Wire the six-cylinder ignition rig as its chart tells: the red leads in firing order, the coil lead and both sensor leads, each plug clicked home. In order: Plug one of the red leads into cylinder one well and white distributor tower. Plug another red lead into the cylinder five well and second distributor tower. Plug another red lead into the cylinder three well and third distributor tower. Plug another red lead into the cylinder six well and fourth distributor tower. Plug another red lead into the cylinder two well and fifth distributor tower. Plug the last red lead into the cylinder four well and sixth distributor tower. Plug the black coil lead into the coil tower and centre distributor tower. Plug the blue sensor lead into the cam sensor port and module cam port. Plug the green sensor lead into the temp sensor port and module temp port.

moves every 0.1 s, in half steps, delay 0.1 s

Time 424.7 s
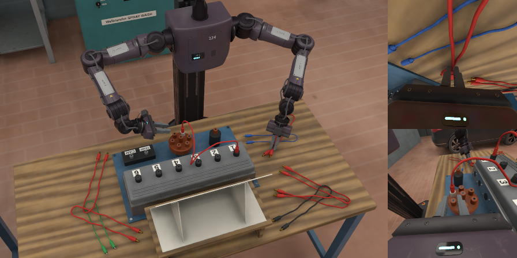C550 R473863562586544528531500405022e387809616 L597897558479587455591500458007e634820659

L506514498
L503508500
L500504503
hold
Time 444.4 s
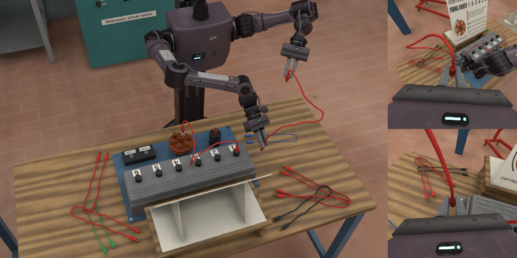C550 R573851532532567433422478441014e477789576 L598794573471565429407500538014e636788683

R423400483517494517500
R417404482516492513500e442440508
R413406480517492510500e435434516
R410410480513488505500e428448516
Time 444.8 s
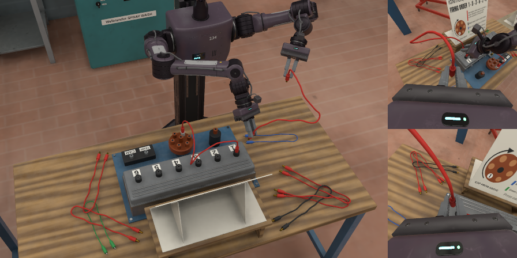C550 R558832528528577442427478435014e463775578 L598794573471565429407500538014e636788683

R407416479511486502500e420452522
R402424476513484501500e419452530
R398432476513484498500e421470526 L496498501
R392446475514482495500e418498518 L485504496500502500500
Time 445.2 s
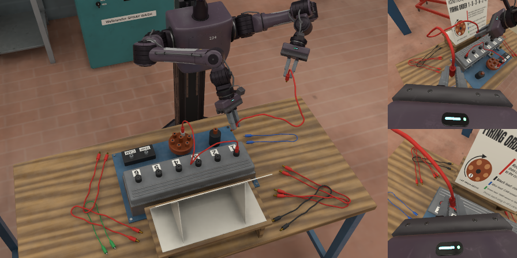C550 R534813522534582455436484425014e444766584 L598794573471565429407500538014e636788683

R388460473514480492500e423512515 L468510489498504501500
R384478471512478489500 L443518479497508502500
R384494471511478488500 L422526469494510502500
R384512471507478485500 L402534461492512503500
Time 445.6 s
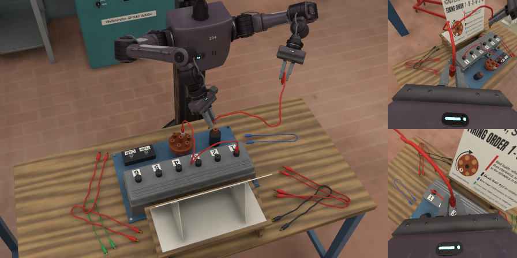C550 R513807517544583467447495415014e426771587 L589797570468564430409500542014e636788679

R388528473505478482500 L390538458493514505500e493488449
R393542472501478480500 L386540455492516506500e489486439
R398554473496480476500 L384540457492516506500
R408566477493482473500 L385542458492516506500
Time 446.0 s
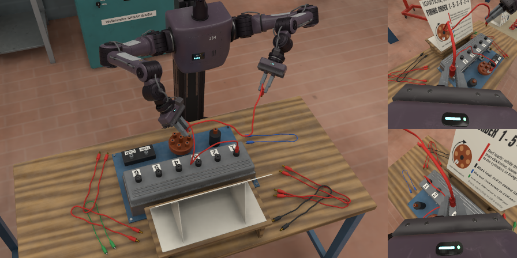C550 R486816509563575478464504407014e410782591 L562807558457558431415499553014e634785666

R413574478491482472500 L385542458492514506500
R425580479489486474500 L387540457492514506500
R437582483488488476500 L391540459491514504500e462504414
R452580487490490482500 L402536464491514504500e462506424
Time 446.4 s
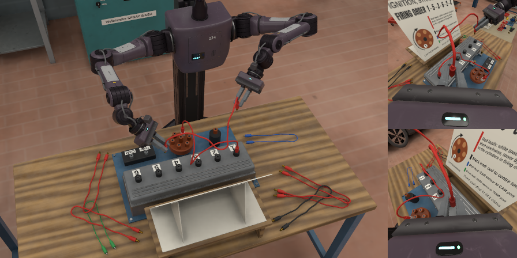C550 R469834504579559482476502403014e401795596 L536817548447553433421500562014e627785647

R470574492492494489500 L419530471493512505500e464512435
R489562498 L443522481495508503500e470510450
R501548502499500498500 L466512490497506502500
R504530502 L485504496
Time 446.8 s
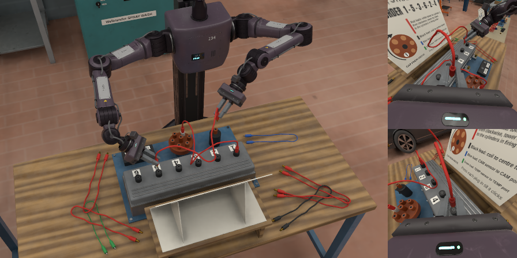C550 R465849503582554482479500402014e400800596 L522822543442550436426500567014e621787637

R504518502
R504508502
hold
hold
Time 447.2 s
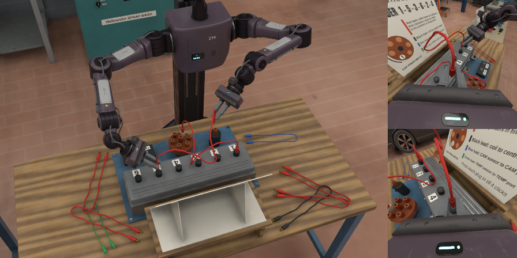C550 R465852502582554482479500402014e401801595 L521823543441549436426500568014e621787636

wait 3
R503496505 L503498505
hold
R503496505
R502496503
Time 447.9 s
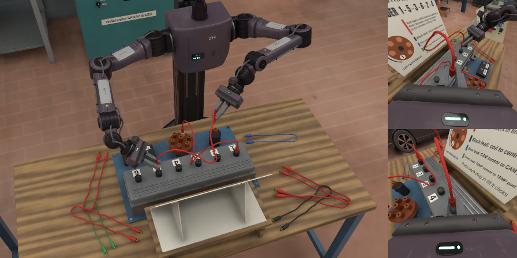C550 R465852503582554482479500402014e401801595 L522822543441549436426500568014e621787636

hold
hold
R502504503
R502508503
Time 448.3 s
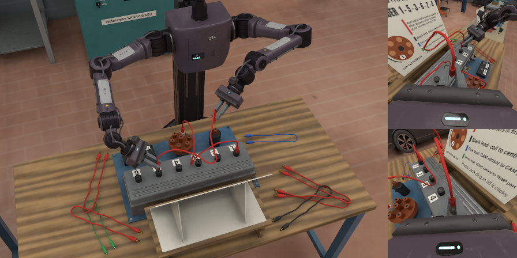C550 R466852503582554482479500402014e401801595 L522822543441549436426500568014e621787636

R502510503
R501508502500500503500
hold
hold
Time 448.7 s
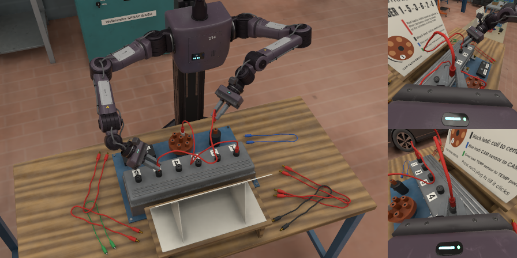C550 R466854502582555482479500402014e401802595 L522823543441549436426500568014e621787636

hold
R502498506
hold
R501502504
R502508503
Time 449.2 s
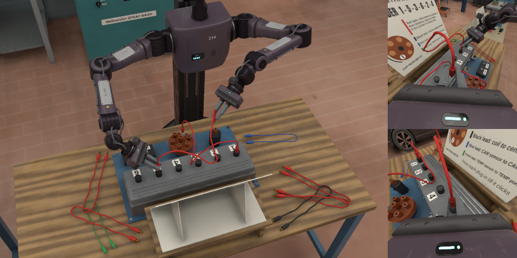C550 R466854503582555482479500402014e401802595 L522822543441549436426500568014e621787636

R502514503
R502516503
R502520503
R502522503
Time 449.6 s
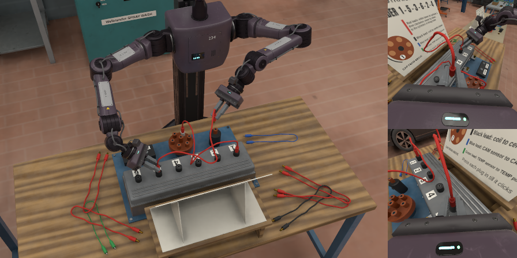C550 R466857503582554482479500402014e401803595 L522822543441549436426500568014e621787636

R502524503 L501498502
R502526503
R502524503
R502520503
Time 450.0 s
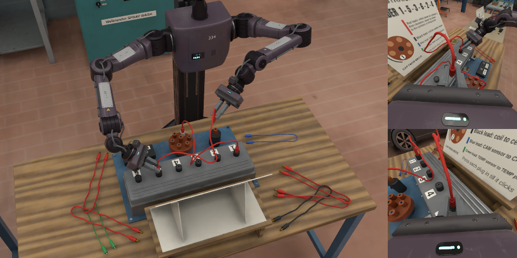C550 R466859503582554482479499402014e401804595 L522822543441549436426500568014e620787636

R502514503
R502508503
R502502503
R502496503
R502494503500500500500
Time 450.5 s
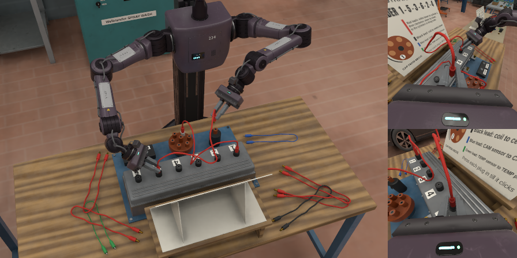C550 R466859503582555482479500402014e401803595 L522823543441549436426500568014e621787636

hold
R503498505
R502502503
L502498503
